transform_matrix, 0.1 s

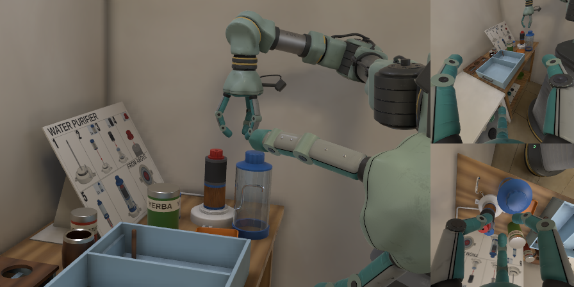R 94 -641 245, 0 1 -100, 82 57 0, 41, tips 0 -28 146, 24 14 146, -25 14 145. L 468 69 355, -13 -95 -28, -94 3 34, 142, tips 0 82 147, 71 -41 147, -71 -41 147. Base. Camera 781 390 498, -50 -84 -22, -86 50 4
right matrix: -0.569 0.823 0.000 0.094 0.822 0.569 0.006 -0.641 0.004 0.003 -1.000 0.245; gripper: 0.041; thumb: 0.000 -0.028 0.146; index: 0.024 0.014 0.146; middle: -0.025 0.014 0.145
left matrix: 0.312 -0.941 -0.129 0.468 -0.305 0.029 -0.952 0.069 0.900 0.337 -0.278 0.355; gripper: 0.142; thumb: 0.000 0.082 0.147; index: 0.071 -0.041 0.147; middle: -0.071 -0.041 0.147
base: 0.000 0.000 0.000

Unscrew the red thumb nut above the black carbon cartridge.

right matrix: -0.012 1.000 0.003 0.102 1.000 0.012 -0.003 -0.667 -0.003 0.003 -1.000 0.245; gripper: 0.046; thumb: 0.000 -0.031 0.147; index: 0.027 0.015 0.147; middle: -0.027 0.015 0.146
left matrix: 0.311 -0.942 -0.128 0.468 -0.303 0.029 -0.952 0.070 0.901 0.335 -0.277 0.355
